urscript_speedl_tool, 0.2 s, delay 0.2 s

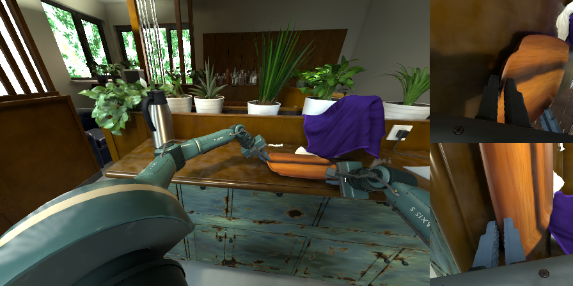R 443 360 439, 8 62 78, 3 -78 62, 9. L 248 360 590, 73 68 3, 68 -72 -16, 9. Head 52 25. Camera 1231, 0 42 91, 100 0 0

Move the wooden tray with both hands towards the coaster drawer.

speedl(in_tool([-0.001, 0.026, -0.018, 0.00, 0.00, 0.00]), a=5) # right
rq_move(255) # right
speedl(in_tool([0.003, 0.020, -0.024, 0.00, 0.00, 0.00]), a=5) # left
rq_move(255) # left
set_head([0.00, 0.00])
